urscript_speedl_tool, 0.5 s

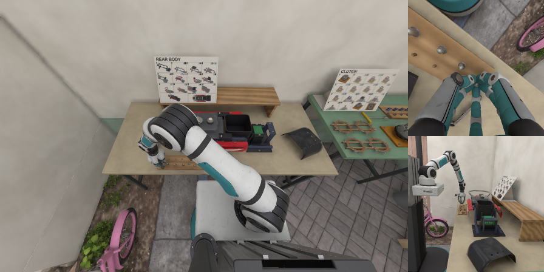R -288 857 348, 0 100 0, -95 0 31, 8, tips 0 -12 146, 12 -4 146, 7 10 147, -7 9 146, -10 -3 146. Base. Head 0 57. Camera 906, 0 84 54, 100 0 0

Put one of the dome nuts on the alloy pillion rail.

speedl(in_tool([-0.028, -0.023, -0.260, -0.02, 0.00, -0.12]), a=5)
rq_move(255)
set_thumb([0.000, 0.008, -0.006])
set_index([-0.009, 0.003, -0.007])
set_middle([-0.005, -0.010, -0.008])
set_ring([0.006, -0.008, -0.006])
set_little([0.009, 0.002, -0.007])
set_base([0.000, 0.000, 0.000])
set_head([0.00, 0.00])
